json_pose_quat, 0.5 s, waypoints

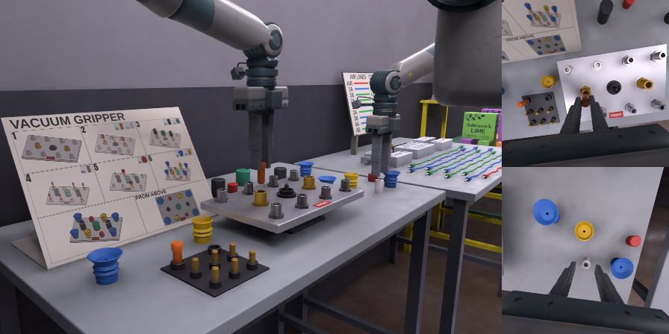R 412 -353 70, 0 0 -100, 0 -100 0, 47. L 467 126 157, 0 1 -100, 0 -100 -1, 20. Base. Camera -118 797 340, 66 -72 -21, -74 -68 0
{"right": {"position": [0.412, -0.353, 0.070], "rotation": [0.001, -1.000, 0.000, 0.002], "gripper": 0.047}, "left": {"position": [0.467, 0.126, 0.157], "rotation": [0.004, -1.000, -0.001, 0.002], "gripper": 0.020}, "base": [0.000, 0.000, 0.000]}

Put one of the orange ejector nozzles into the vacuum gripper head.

{"right": {"position": [0.413, -0.352, 0.070], "rotation": [0.000, -1.000, 0.000, 0.001]}, "left": {"position": [0.469, 0.125, 0.145], "rotation": [0.000, -1.000, -0.001, 0.000], "gripper": 0.010}}
